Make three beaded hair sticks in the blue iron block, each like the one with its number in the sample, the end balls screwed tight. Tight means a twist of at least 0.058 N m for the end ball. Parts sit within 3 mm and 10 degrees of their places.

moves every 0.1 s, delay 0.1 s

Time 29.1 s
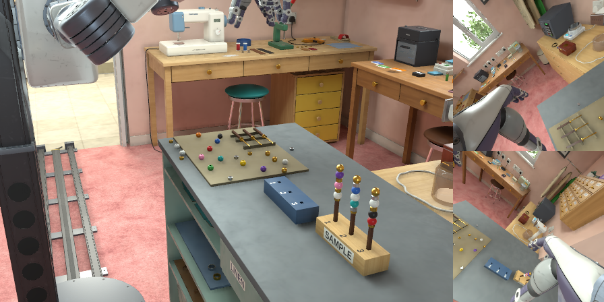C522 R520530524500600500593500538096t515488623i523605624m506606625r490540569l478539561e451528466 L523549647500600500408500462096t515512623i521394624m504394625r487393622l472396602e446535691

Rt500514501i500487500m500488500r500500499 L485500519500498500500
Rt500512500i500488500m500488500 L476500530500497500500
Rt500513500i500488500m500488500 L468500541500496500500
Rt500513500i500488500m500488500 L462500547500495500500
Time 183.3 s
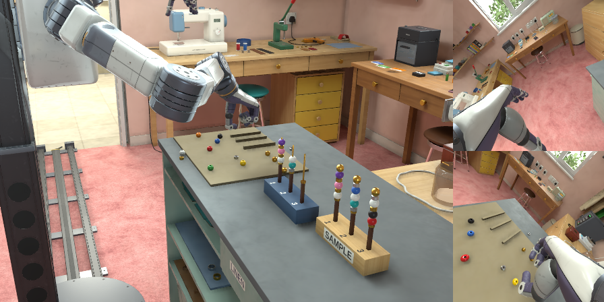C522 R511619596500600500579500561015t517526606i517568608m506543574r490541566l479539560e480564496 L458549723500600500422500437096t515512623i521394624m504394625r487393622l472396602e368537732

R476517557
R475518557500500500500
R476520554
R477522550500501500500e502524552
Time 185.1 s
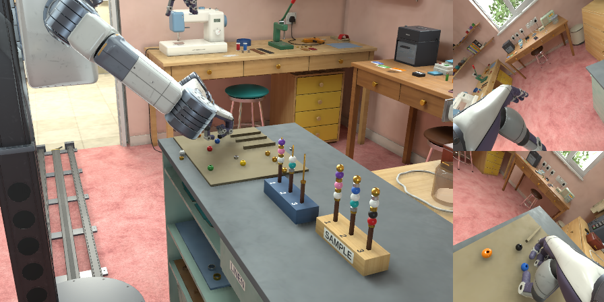C522 R495641632500600500580500560015t517526606i517568608m506543574r490541566l479539560e483587533 L458549723500600500422500437096t515512623i521394624m504394625r487393622l472396602e368537732

R500511500
R500509500
R499506500
R500503500
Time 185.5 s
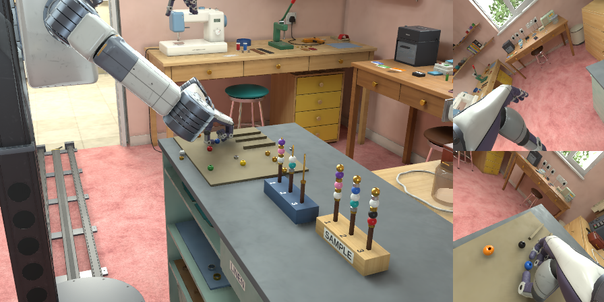C522 R495644631500600500580500560015t517526606i517568608m506543574r490541566l479539560e481588533 L458549723500600500422500437096t515512623i521394624m504394625r487393622l472396602e368537732

R500501500
Rt500505500i500495500
hold
hold
Ri500496500
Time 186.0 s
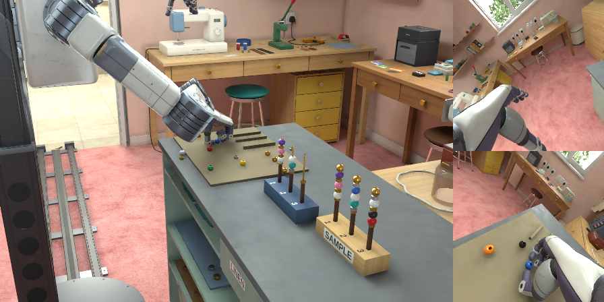C522 R495645632500600500580499560010t517529606i518565607m506543574r490541566l479539560e481589533 L458549723500600500422500437096t515512623i521394624m504394625r487393622l472396602e368537732

Ri500496500
Rt500502500i500496500
Rt500503500i500496500
Rt500499500i500500501
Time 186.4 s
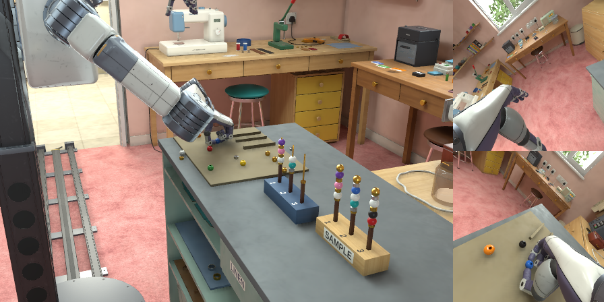C522 R494645632500600500580500560006t517531606i518561607m506543574r490541566l479539560e481589533 L458549723500600500422500437096t515512623i521394624m504394625r487393622l472396602e368537732

Rt501501499i501498499m500500499r500500498l500500499
Rt501502498i501497498m500500497r500500497l500500497
Rt501504498
Ri500497499m500500497r500500497l501500497
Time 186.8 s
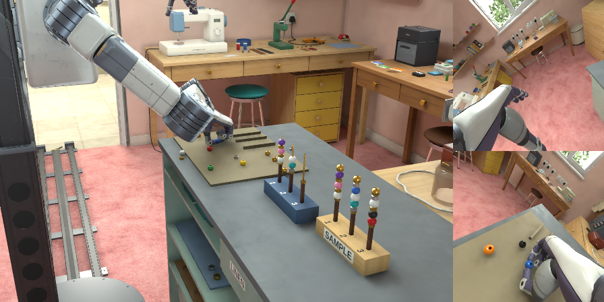C522 R495645631500600500580500560005t518532606i519560607m506543573r490541565l479539559e481589533 L458549723500600500422500437096t515512623i521394624m504394625r487393622l472396602e368537732

Rt500503499m500500497r500500497
Rm500500497l501501498
Rm500500497r500500497l500500498
hold
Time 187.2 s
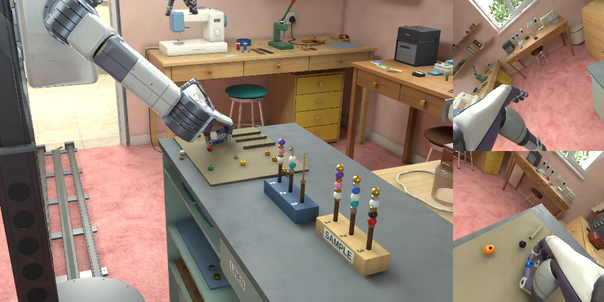C522 R494645632500600500580500560004t518533606i518560607m506543569r490540562l479539556e481589533 L458549723500600500422500437096t515512623i521394624m504394625r487393622l472396602e368537732

R500498500m500500497r500501497l500501498
R500494500
R501484499e506492499
R501474498i501496499m500501499r500501499l500501499e509487498
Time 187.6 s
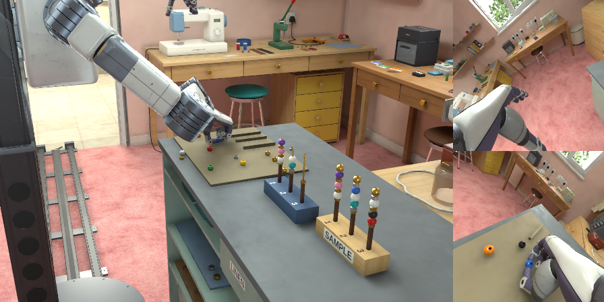C522 R494643631500600500580500560004t518533606i518560607m506543565r490541558l478541553e481588533 L458549723500600500422500437096t515512623i521394624m504394625r487393622l472396602e368537732

R505467488
R513467471
R520471456
R524475447
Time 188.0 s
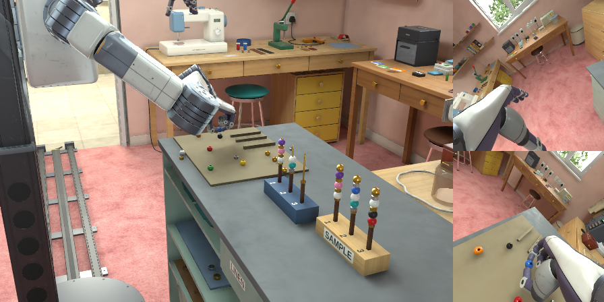C522 R498632625501600500580499560004t518533606i519560608m506544565r490542558l478542552e484583528 L458549723500600500422500437096t515512623i521394624m504394625r487393622l472396602e368537732

R525478444500499501500e496470446
R525479444e493467446
R524479446500499500500e489466449
R524480445
